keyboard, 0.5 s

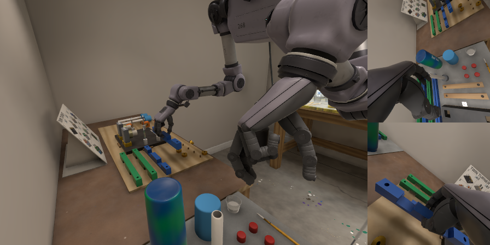R -109 331 803, 0 100 0, -85 0 -53, 18, tips 15 30 124, 22 63 125, 5 63 125, -12 41 57, -27 39 52. L 135 168 232, 16 93 -34, 86 -30 -41, 65, tips 15 -7 125, 24 -86 125, 5 -87 125, -11 -40 66, -27 -37 60. Base. Camera 466, -2 32 95, 100 5 0

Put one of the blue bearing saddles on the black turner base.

R> a60 r45 w69 x15 thumb 0 -1 1
